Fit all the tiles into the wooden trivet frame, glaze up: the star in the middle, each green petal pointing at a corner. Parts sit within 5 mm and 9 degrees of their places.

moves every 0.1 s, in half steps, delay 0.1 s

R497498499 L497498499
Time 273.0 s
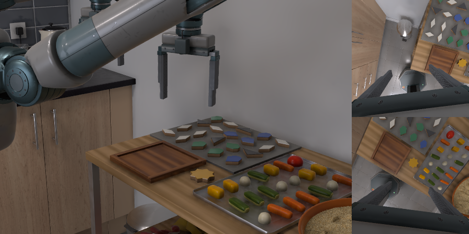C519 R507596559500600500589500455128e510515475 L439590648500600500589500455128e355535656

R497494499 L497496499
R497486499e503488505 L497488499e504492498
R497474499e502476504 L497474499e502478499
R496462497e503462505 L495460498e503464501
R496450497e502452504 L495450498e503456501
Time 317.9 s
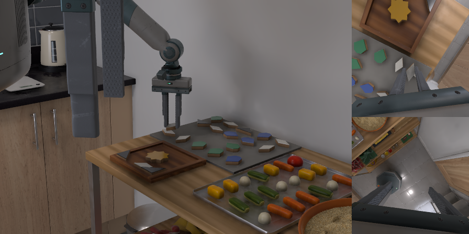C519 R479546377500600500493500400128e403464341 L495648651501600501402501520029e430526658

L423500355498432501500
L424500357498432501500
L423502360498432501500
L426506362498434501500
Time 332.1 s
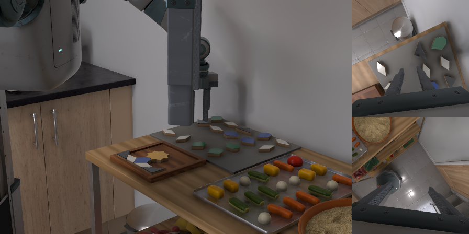C519 R502546386500600500491500400128e425465352 L521650676500600499589501546044e456526669

L518512576502456499500e537518489
L508506540502476499500
L503500516
hold
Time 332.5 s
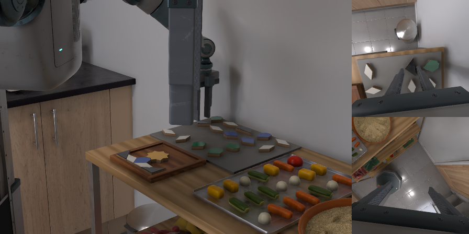C519 R502546386500600500491500400128e425464352 L524652689500600499574501567044e462530668

hold
L497498499502500499500
hold
hold
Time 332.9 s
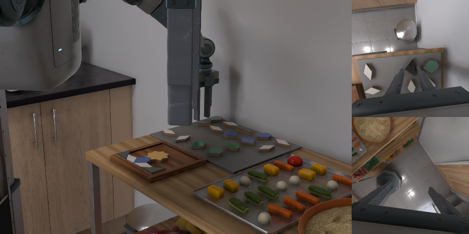C519 R502546386500600500491500400128e425464352 L524652689500600500574500568044e462530667

L496510497
L494520496501502502500
L493526494
L495520498
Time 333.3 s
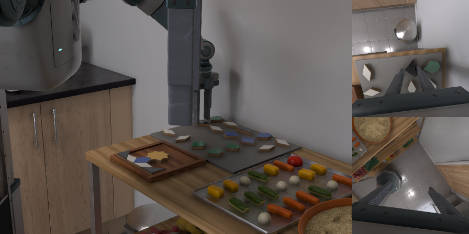C519 R502546386500600500491500400128e425464352 L524654689500600500574500567044e463530667

L496512500
L497504499502500499489
hold
hold
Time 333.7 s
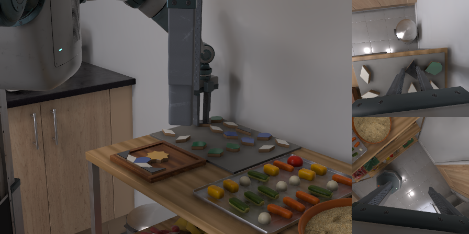C519 R502546386500600500491500400128e425464352 L523657689500600501574500567036e464532667

hold
hold
L499498498500500500496
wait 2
L497478499
L496458497500502500500
L487448482497520499500
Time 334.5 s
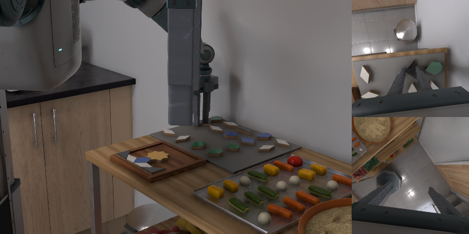C519 R502546386500600500491500400128e425464352 L523656689500600501574500567036e464532667

L473454462497544499500
L459470437497576499500
L451484419499596498500
L444494409500610500500
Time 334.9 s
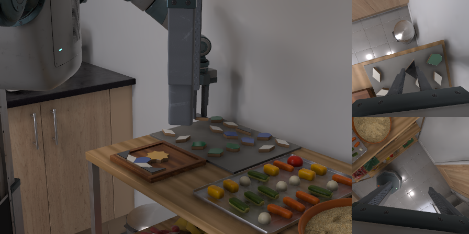C519 R502546386500600500491500400128e425464352 L520649683500600500588500548036e456526669

L440496407500612500500
L440498407498614501500
L440498407498614501500
L440498407498614501500
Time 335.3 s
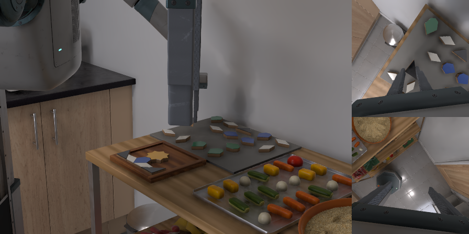C519 R502546386500600500491500400128e425464352 L510648667501600500598499481036e448521671

L440498407500612500500e476492500
L440500407500612500500e483496501
L442502406500612500500e491500500
L445506411501608502500e500502500
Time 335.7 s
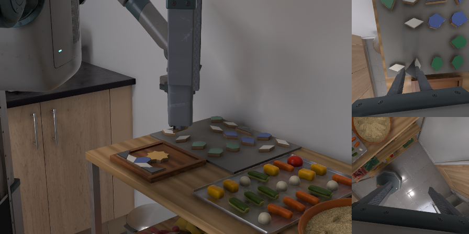C519 R502546386500600500491500400128e425465352 L499648651501600500562499421036e443520671

L448508418500598500500e506506499
L458510436498578501500e510508498
L470508455498556501500e508506498
L484504475500530500500e506506499
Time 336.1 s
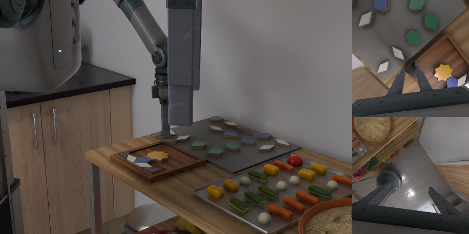C519 R502546386500600500491500400128e425465352 L490650636501600500505500400036e444520671

L492502488500512500500e503506496
hold
hold
L498498501500500500500
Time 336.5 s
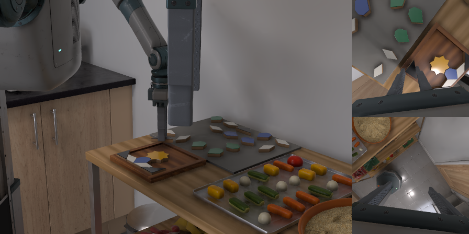C519 R502546386500600500491500400128e425464352 L488650633500600500491500400036e444521671

hold
hold
L496502500
L494510501500502500500
L494518501
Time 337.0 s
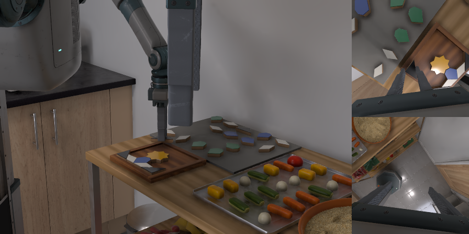C519 R502546386500600500491500400128e425464352 L488651633500600500491500400036e444521671

L496522500
L497520499
L497514499
L497508499
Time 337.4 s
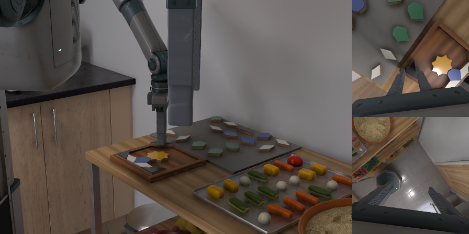C519 R502546386500600500491500400128e425464352 L488655633500600500490500400036e446523671

L498504501502500499500
hold
hold
L499498498
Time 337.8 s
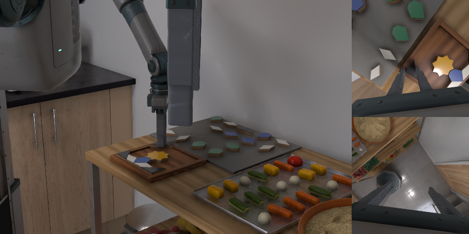C519 R502546386500600500491500400128e425464352 L488656633500600500490500400036e448523671

hold
hold
L498498501500500500510
L498498501500500500505
hold
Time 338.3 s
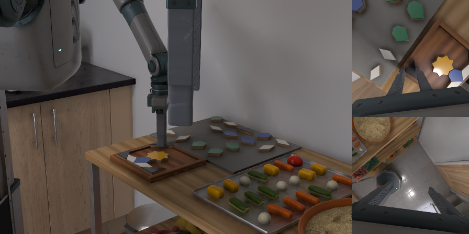C519 R502546386500600500491500400128e425464352 L488656633500600500490500400041e448523671

hold
L497496499
L497482499
L503466501500502500500
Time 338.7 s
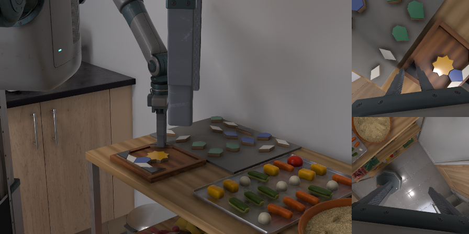C519 R502546386500600500491500400128e425464352 L488656633500600500490500400041e448523671

L527458514500508500500
L556458529498518501500
L596472548498528501500
L624486561500536500503
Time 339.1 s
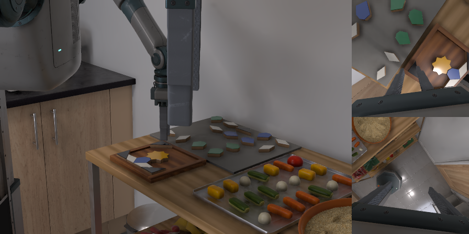C519 R502546386500600500491500400128e425464352 L492649635500600500485500401041e445521671

L642496570500540500500
L648498574500542500500
L647498572502542499500
L645498573501542497500
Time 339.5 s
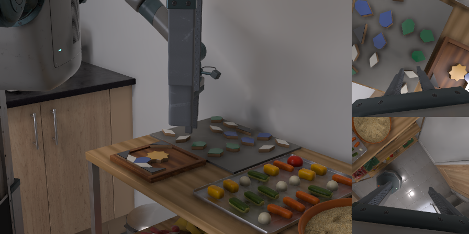C519 R502546386500600500491500400128e426464352 L516648647499600499463499407044e455526669

L645500573501542497500e605538466
L643504574502542499500
L639508569504542498500
L626514564504538498500
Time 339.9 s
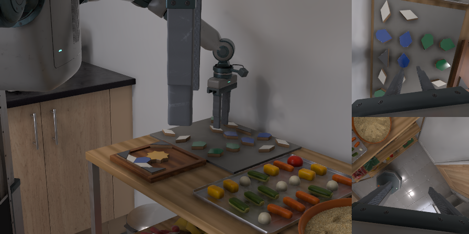C519 R502546386500600500491500400128e425465352 L542648660499600498440498420044e473533664

L597514551504530498500
L569512538504520498500
L534508521504512498500
hold
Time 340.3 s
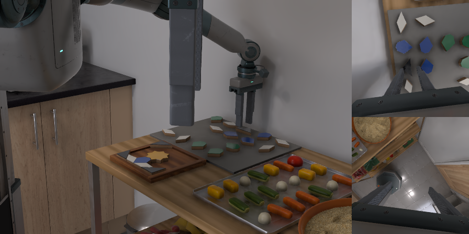C519 R503546386500600500491500400128e425465352 L562651670499600499426498433044e490541654

hold
L498498501
hold
L500500500
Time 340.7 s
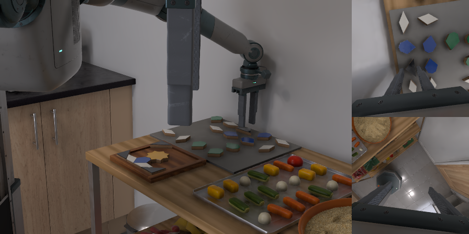C519 R502546386500600500491500400128e425465352 L564652671500600500424500435044e492542652

L500510500
L498522501
L497524499
L497520499
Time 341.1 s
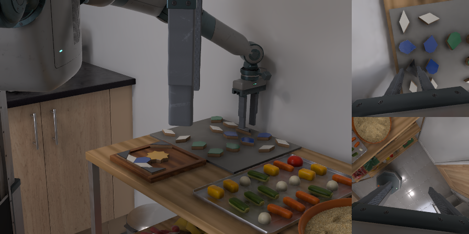C519 R502546386500600500491500400128e425465352 L564653671500600500424500435044e493544651

L497512499
L497504499502500499489
L497500499
hold
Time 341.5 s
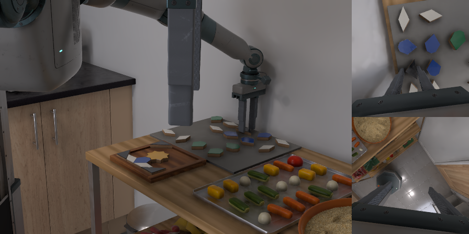C519 R502546386500600500491500400128e425465352 L564657671500600500424500435036e493546650

hold
L497498499500500500496
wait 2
L497478499
L494458496
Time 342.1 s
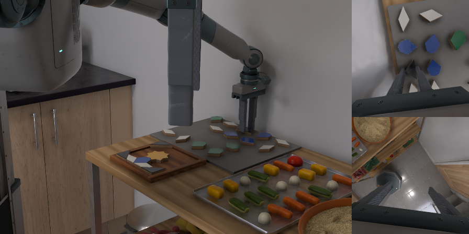C519 R502546386500600500491500400128e425465352 L564657671500600500424500435036e493546650

L479448474499508498500
L458454445497518499500e453452540
L433470410498530501500e443452543
L415484385498538501500
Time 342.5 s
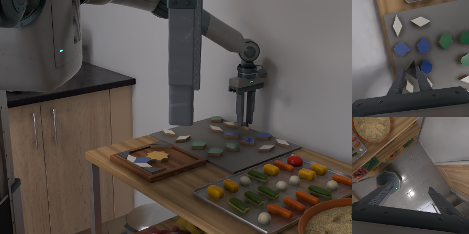C519 R502546386500600500491500400128e425465352 L560649665501600501420501440036e487539656

L403494369498544501500
L398498364498544501500
L398500364498544501500
L398500364498546501500
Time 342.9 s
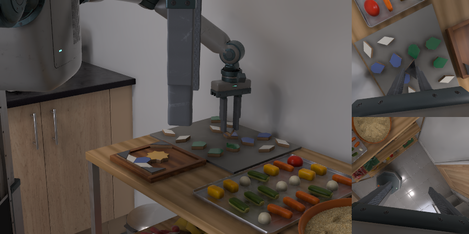C519 R502546386500600500491500400128e425465352 L543648643501600501407501462036e476533662

L398502364499546503500
L401504365499546503500
L404508373499542503500e513510494
L413510382498540501500
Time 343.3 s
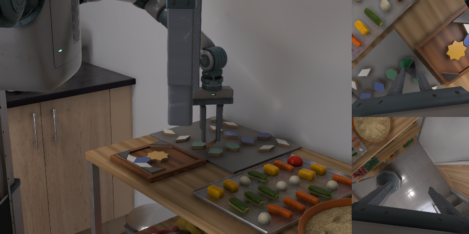C519 R502546386500600500491500400128e425465352 L526648619501600501401501490036e471533664

L431510406498530501500
L449508434498522501500
L470504465498512501500
L486500484
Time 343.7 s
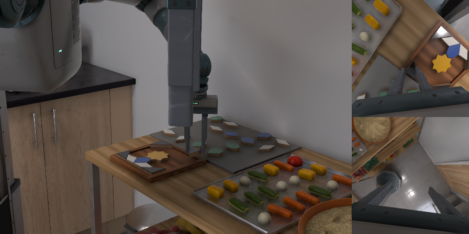C519 R502546386500600500491500400128e425465352 L514650603501600500400501508036e474536663

hold
hold
hold
L498504501
L496512502
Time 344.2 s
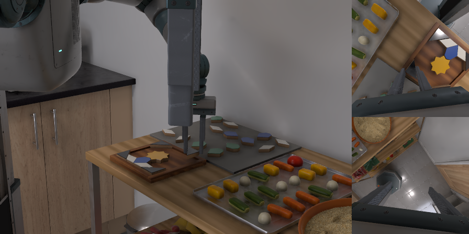C519 R502546386500600500491500400128e425465352 L513650602500600500400500509036e475536662

L495518503
L497522504
L499520503
L498516501
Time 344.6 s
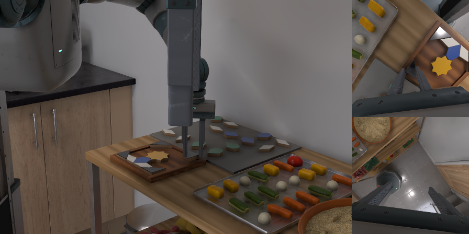C519 R502546386500600500491500400128e425465352 L513654603500600500400500509036e475537662

L497508499500502500500
L497504499
hold
L498500501500500500500
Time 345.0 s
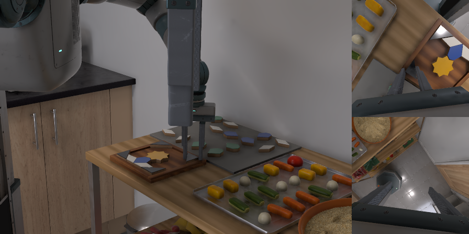C519 R502546386500600500491500400128e425465352 L513656603500600500400500510036e476539661

hold
hold
L498500501500500500510
L498500501500500500505
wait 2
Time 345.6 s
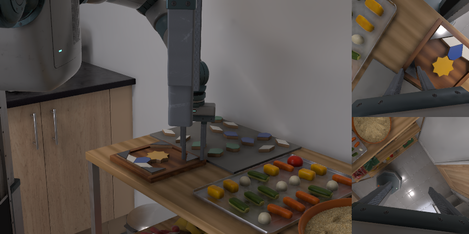C519 R502546386500600500491500400128e425465352 L513656603500600500400500510041e476539661

L499490498
L499476498
L514462507500504500500
L539456517500510500500
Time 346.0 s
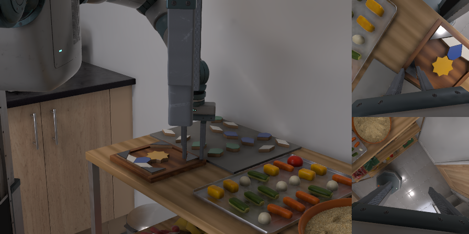C519 R502546386500600500491500400128e425465352 L513654603500600500400500510041e476538662

L575464533502520499500
L609478548502530499500
L633490557500536500496
L642496561500538500500e561498471
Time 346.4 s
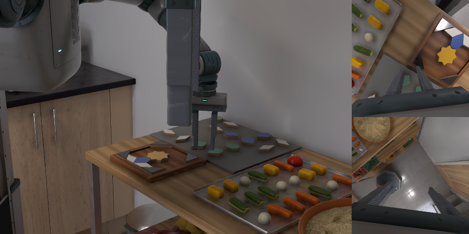C519 R502546386500600500491500400128e425465352 L524648608500600500402500521041e477535662

L644500562500538500500
R496498500 L644502562501540497500
L639506560501538497500
L631512557501538497500
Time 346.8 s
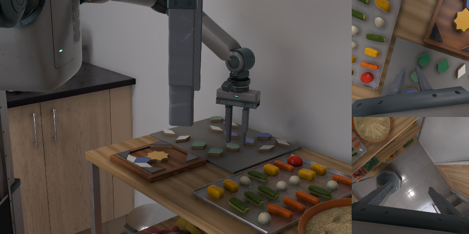C519 R502546386500600500491500400128e425465352 L551648619499600500410499543037e489536656

L612514549502532499500
L584514538502524499500
L550510523502514499500
L523504511501508497500
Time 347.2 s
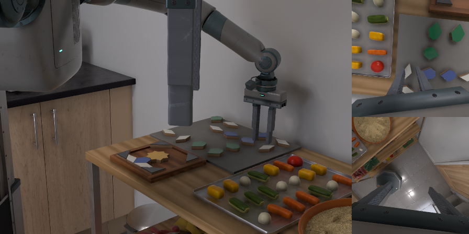C519 R502546386500600500491500400128e425465352 L572651628499600500420500560037e501541646

L504500505
hold
hold
hold
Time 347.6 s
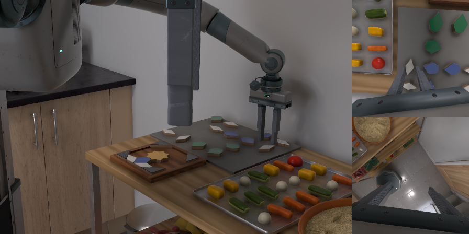C519 R502546386500600500491500400128e425465352 L575651629500600500422500563037e502542645

L500512500
L502524499502500499500e515510484
L499528498
L499522498
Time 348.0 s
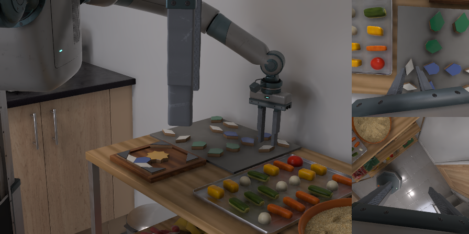C519 R502546386500600500491500400128e425465352 L575654629500600500422500563037e503543644

L498512501
L497506499500500500489
hold
hold
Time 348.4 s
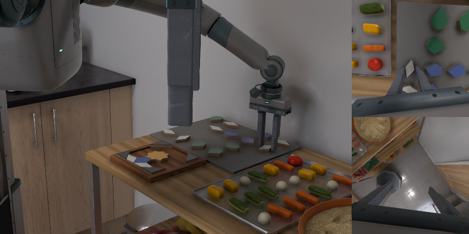C519 R502546386500600500491500400128e425465352 L575657629500600501422500563029e504544642

hold
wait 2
L497478499
L493460499500496500500
L466448494499482498500
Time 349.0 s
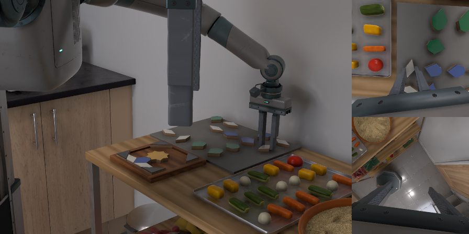C519 R502546386500600500491500400128e425465352 L575655629500600501422500563029e504544643

L431454486498464501500
L391470476497442499500
L366484468498428501500e422470559
L347496466498418501500
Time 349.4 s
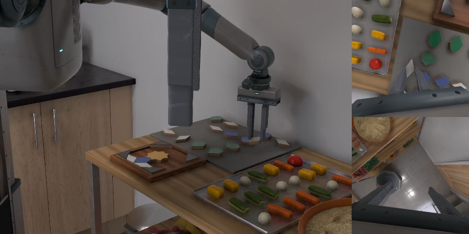C519 R502546386500600500491500400128e425465352 L562648626501600501409501542029e495538651

L341498463496414502500
L336502462496410502500
L334504461498408501500
L338508462499410503500
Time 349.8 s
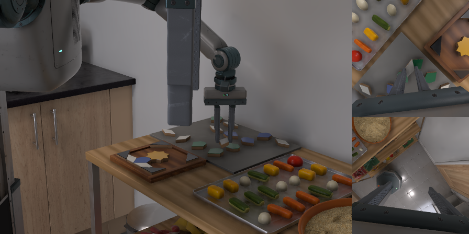C519 R502546386500600500491500400128e425465352 L535648620501600500401501490029e479534661

L346510464499416503500
L373510469499430503500
L404508479498448501500
L443504487498468501500
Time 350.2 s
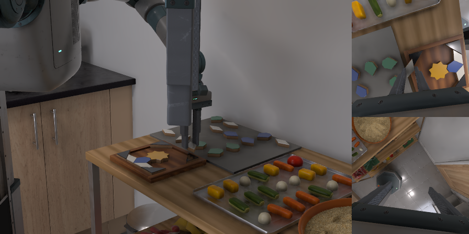C519 R502546386500600500491500400128e425465352 L509650614501600501417501444029e466533666

L472502493
hold
hold
hold
L499504503
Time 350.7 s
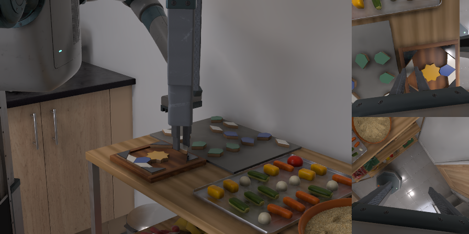C519 R502546386500600500491500400128e425465352 L504651612500600500423500436029e463532667

L498508505
L498516505
L497520504
L498520501e519504493
